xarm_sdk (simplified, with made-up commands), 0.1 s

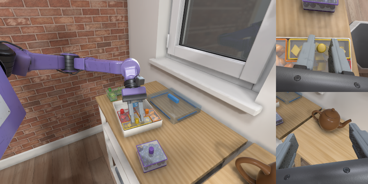R 443 -438 318, 70 61 -37, 72 -60 35, 94. L 490 102 61, -7 -64 -77, -99 11 0, 27. Base. Camera 365 -286 425, 27 82 -51, 95 -32 -1
right.set_servo_cartesian([443.1, -438.3, 317.8, 136.2, -59.2, 89.5])
right.set_gripper_position(850)
left.set_servo_cartesian([489.7, 101.7, 60.6, 179.9, -40.0, -96.5])
left.set_gripper_position(244)
base.move(0.0, 0.0, 0.0)

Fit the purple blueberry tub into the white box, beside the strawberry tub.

right.set_servo_cartesian([443.0, -438.3, 317.9, 136.2, -59.2, 89.5])
left.set_servo_cartesian([489.9, 97.6, 86.6, 180.1, -39.7, -95.1])
left.set_gripper_position(380)
base.move(-0.1, 0.0, 0.0)
